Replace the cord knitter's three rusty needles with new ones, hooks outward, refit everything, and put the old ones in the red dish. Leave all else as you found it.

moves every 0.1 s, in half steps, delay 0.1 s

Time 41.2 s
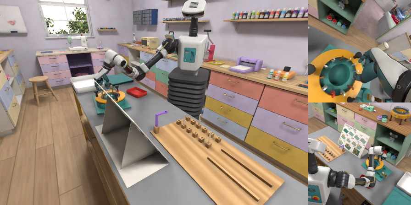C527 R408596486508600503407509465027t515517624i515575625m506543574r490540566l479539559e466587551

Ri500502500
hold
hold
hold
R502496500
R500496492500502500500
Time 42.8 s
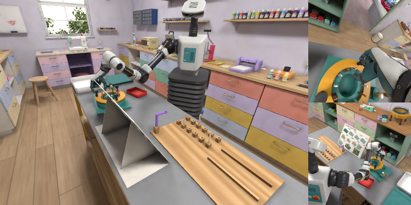C527 R411595475509600501401509490029t515517624i516577626m506543574r490540566l479539559e476587531

R522498536500516500500i499499500
R500498546500516500500i499505501
R472496536500516498500i499507501
R462496512500514498500
R470496488502514500500
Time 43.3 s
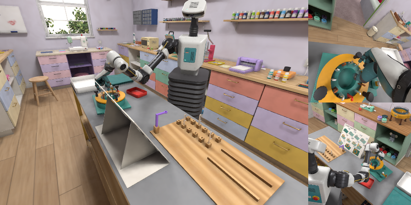C527 R411595483509600499401509505027t515517624i515575626m506543574r490540566l479539559e473587535

R484494474500516502500
R492494470500516502500
R496496470498514500500
R504496470498514500500
R514496474500514500500i503492500
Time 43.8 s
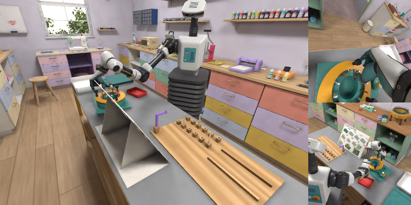C527 R406595478509600498402509520031t515517624i513583626m506543574r490540566l479539559e475581525

R522496476500512500500i503490500
R528496478500514500500i502486499
R534496478500516500500i501484499
R536496494500516500500i500484498
R534496524500516500500i499498500
